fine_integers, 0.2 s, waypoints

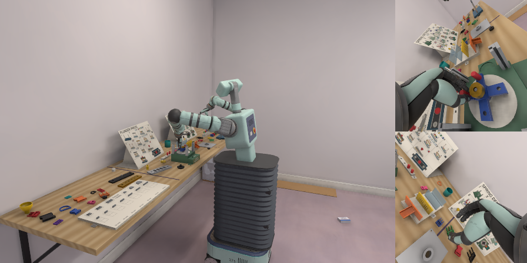R 466 -381 251, 0 0 -100, 99 17 0, 35, tips 12 15 104, 20 63 105, 5 63 105. L 501 22 105, 2 -1 -100, -50 87 -2, 5, tips 12 -30 104, 20 -46 105, 6 -49 105. Base. Camera -419 1827 687, 38 -90 -22, -92 -39 1
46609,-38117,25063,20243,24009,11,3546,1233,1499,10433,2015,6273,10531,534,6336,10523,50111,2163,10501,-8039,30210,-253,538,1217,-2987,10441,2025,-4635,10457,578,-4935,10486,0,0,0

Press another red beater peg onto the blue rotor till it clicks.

46682,-38124,25070,20243,24008,6,3531,1225,1473,10437,2043,6298,10549,511,6386,10524,50116,2203,10736,-8032,30237,-213,0,1217,-3387,10341,2025,-4535,10457,578,-4635,10386,3,-14,-3
